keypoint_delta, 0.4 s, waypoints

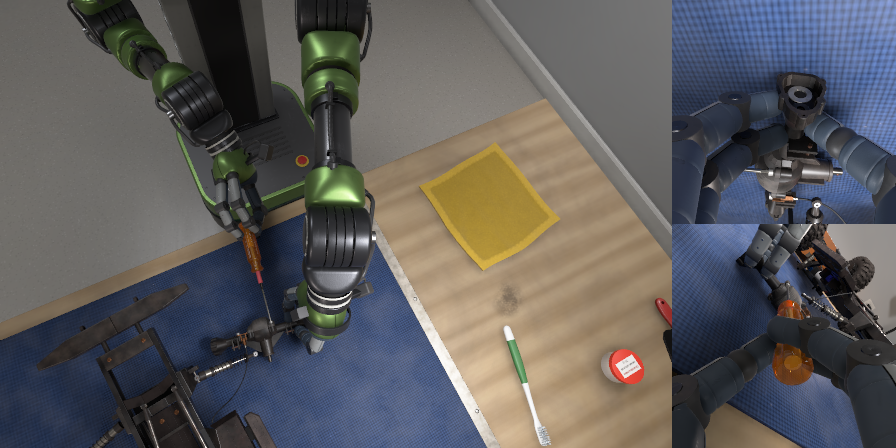R -102 672 246, 29 11 -95, -47 -85 -24, 1, tips 0 -10 143, 12 -1 144, -12 17 145. L -19 694 104, -32 95 1, 31 12 -94, 9, tips 0 20 144, 12 -9 144, -12 -4 145. Camera 722, 6 93 36, 100 -6 0

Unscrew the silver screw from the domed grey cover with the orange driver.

R499495499506482501494517501t500530481i500498499m500459473 L499501500498498510504500493t500466482i500532478m500520488
